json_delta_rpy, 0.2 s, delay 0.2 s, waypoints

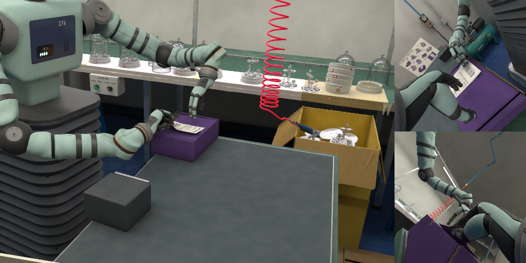R 455 106 918, 16 87 -47, 9 46 88, 0, tips 12 32 104, 17 41 105, 3 42 105. L 502 212 934, 0 2 -100, -8 100 2, 57, tips 13 -4 105, 18 -74 105, 3 -75 105. Base. Camera 1097 -949 1416, -42 82 -39, 88 47 4

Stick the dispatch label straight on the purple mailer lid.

{"right": {"position": {"x": 0.2, "y": 0.3, "z": -1.0}, "rotation": {"roll": -0.2, "pitch": 0.0, "yaw": -0.1}, "thumb": {"thumb_x": 0.3, "thumb_y": 6.8, "thumb_z": -2.0}, "index": {"index_x": 0.3, "index_y": -3.2, "index_z": -1.1}, "middle": {"middle_x": 0.5, "middle_y": -3.1, "middle_z": -1.7}}, "left": {"position": {"x": -9.4, "y": -29.6, "z": -13.7}, "rotation": {"roll": -0.2, "pitch": 0.0, "yaw": 0.0}, "grip": 0.72, "thumb": {"thumb_x": 0.2, "thumb_y": 0.3, "thumb_z": 0.0}, "index": {"index_x": 0.0, "index_y": -0.2, "index_z": 0.0}, "middle": {"middle_x": 0.0, "middle_y": -0.7, "middle_z": 0.0}}, "base": {"forward": 0.1, "left": 0.0, "turn_left": 0.0}}
